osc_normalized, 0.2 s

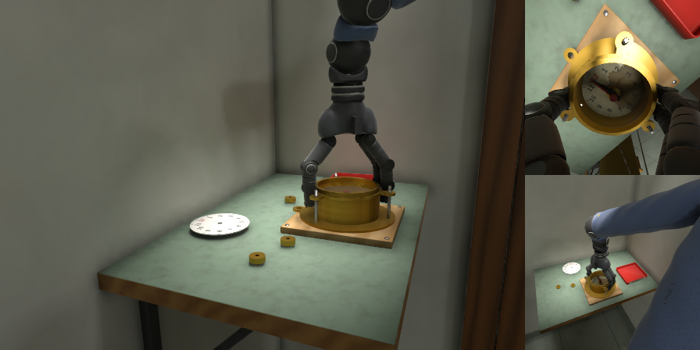R 683 -14 60, 0 0 -100, -14 -99 0, 121, tips 0 -73 177, 15 71 178, -15 70 178. Base. Camera 41 374 279, 92 -31 -23, -33 -94 -3

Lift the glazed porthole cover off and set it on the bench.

[0.000, 0.000, 0.000, 0.000, 0.000, 0.000, -0.37, 0.000, 0.053, 0.000, 0.000, -0.048, 0.000, 0.000, -0.040, 0.001, 0.000, 0.000, 0.000]
